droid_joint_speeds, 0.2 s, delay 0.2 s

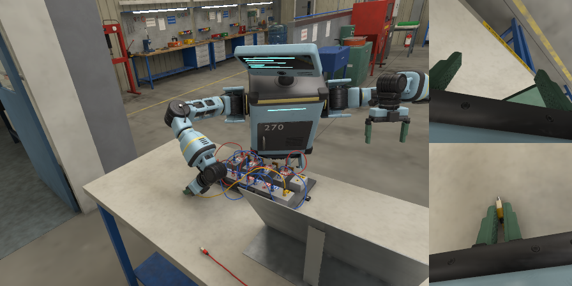R joints 132 46 -136 102 -97 103 165, 428 -451 15, -31 -69 -66, -91 40 0, 10. L joints 138 77 -85 132 -77 100 -124, 372 336 207, 19 0 -98, 0 100 0, 110. Torso joints 420. Base. Camera 1287 -168 686, -88 -14 -45, -11 99 -10

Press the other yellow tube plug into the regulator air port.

[0.28, 0.09, 0.07, 0.23, 0.11, 0.08, -0.08, 1.00, -0.03, 0.01, -0.03, 0.02, -0.03, -0.03, -0.01, 0.00, 0.011, 0.000, 0.000, 0.00]
